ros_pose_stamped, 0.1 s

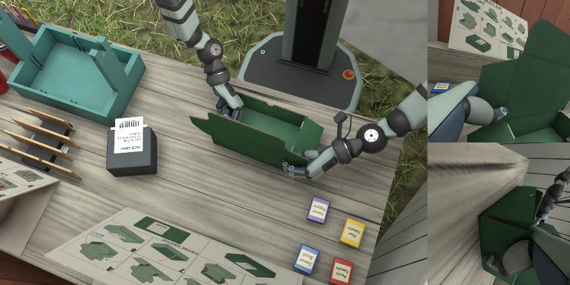R 500 -101 22, 72 -11 -68, 11 99 -4, 5, tips 14 26 104, 18 43 102, 5 43 101, -10 41 53. L 569 95 94, -2 -91 -41, -100 4 -4, 0, tips 14 -39 103, 20 -50 104, 6 -49 104, -8 -37 47. Base. Camera 920 149 1111, -30 -22 -93, -36 93 -10
right_pose: {position: {x: 0.5003, y: -0.1009, z: 0.0225}, orientation: {x: 0.045, y: 0.917, z: -0.039, w: 0.395}}
right_gripper: {position: 0.0051}
right_thumb: {thumb_x: 0.0138, thumb_y: 0.0258, thumb_z: 0.1036}
right_index: {index_x: 0.0185, index_y: 0.0434, index_z: 0.1018}
right_middle: {middle_x: 0.0053, middle_y: 0.0435, middle_z: 0.1008}
right_ring: {ring_x: -0.0097, ring_y: 0.0411, ring_z: 0.0528}
left_pose: {position: {x: 0.5693, y: 0.0952, z: 0.0938}, orientation: {x: 0.574, y: -0.614, z: 0.389, w: 0.378}}
left_gripper: {position: 0.0000}
left_thumb: {thumb_x: 0.0137, thumb_y: -0.0390, thumb_z: 0.1027}
left_index: {index_x: 0.0197, index_y: -0.0499, index_z: 0.1040}
left_middle: {middle_x: 0.0058, middle_y: -0.0487, middle_z: 0.1043}
left_ring: {ring_x: -0.0085, ring_y: -0.0366, ring_z: 0.0470}
base: {forward: 0.0000, left: 0.0000, turn_left: 0.000}

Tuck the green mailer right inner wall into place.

right_pose: {position: {x: 0.5005, y: -0.1010, z: 0.0132}, orientation: {x: 0.034, y: 0.912, z: 0.003, w: 0.409}}
right_gripper: {position: 0.0000}
right_thumb: {thumb_x: 0.0158, thumb_y: 0.0490, thumb_z: 0.0945}
right_index: {index_x: 0.0182, index_y: 0.0417, index_z: 0.1010}
right_middle: {middle_x: 0.0051, middle_y: 0.0421, middle_z: 0.1001}
right_ring: {ring_x: -0.0087, ring_y: 0.0384, ring_z: 0.0518}
left_pose: {position: {x: 0.5692, y: 0.0952, z: 0.0890}, orientation: {x: 0.576, y: -0.613, z: 0.384, w: 0.380}}
left_thumb: {thumb_x: 0.0145, thumb_y: -0.0530, thumb_z: 0.0959}
left_index: {index_x: 0.0184, index_y: -0.0421, index_z: 0.1011}
left_middle: {middle_x: 0.0052, middle_y: -0.0422, middle_z: 0.1020}
left_ring: {ring_x: -0.0085, ring_y: -0.0367, ring_z: 0.0470}
base: {forward: 0.0000, left: 0.0001, turn_left: 0.000}
